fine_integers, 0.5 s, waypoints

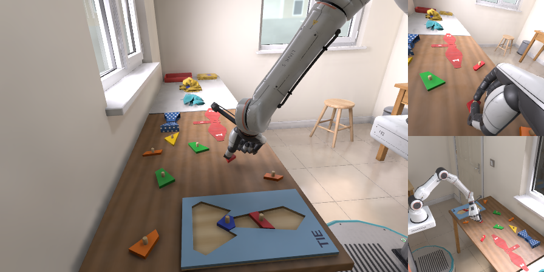R 650 -142 49, 36 -22 -90, -53 -85 0, 0, tips 24 51 155, 26 78 157, 9 62 94, -14 57 84, -30 58 76. Base. Camera 726 580 476, 3 -90 -43, -100 -1 -4
65011,-14199,4851,28431,-8108,6376,0,2424,5093,15466,2610,7756,15668,919,6176,9400,-1380,5742,8436,-3000,5763,7560,0,0,0

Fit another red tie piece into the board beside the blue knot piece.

64953,-10159,6819,29359,-5537,6539,0,2444,5387,15344,2613,7545,15559,912,6169,9380,-1458,5941,8299,-3044,5781,7510,0,0,0
